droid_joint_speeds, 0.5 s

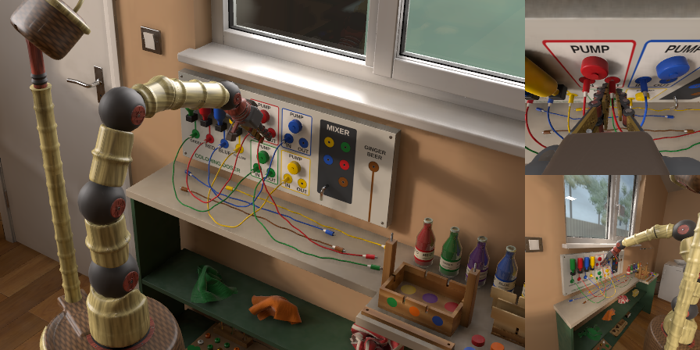R joints -22 -3 17 97 0 26 -2, 654 250 261, 63 25 -73, 40 -92 3, 12. Torso joints 13. Base. Camera -512 -1530 1346, 47 73 -50, 84 -54 0

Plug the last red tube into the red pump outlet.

[-0.06, 0.01, 0.02, -0.02, -0.39, -0.02, 0.29, 0.95, 0.000, 0.000, 0.000, 0.000]
